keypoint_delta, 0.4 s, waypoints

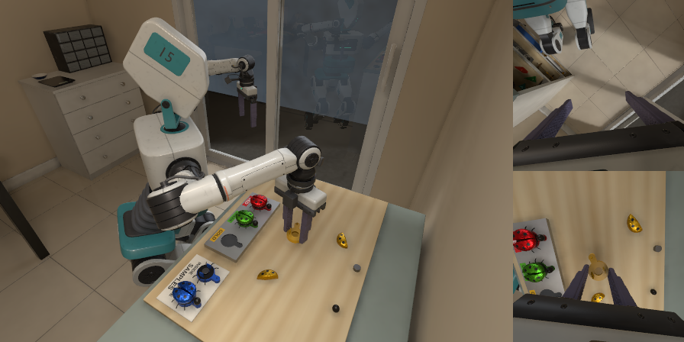R 104 590 534, 0 100 0, 68 0 -73, 46. L -47 583 1255, 0 100 0, -42 0 91, 128. Base. Camera 672, 0 58 81, 100 1 0

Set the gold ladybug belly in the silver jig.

R440485507535499507463500493 B500500500
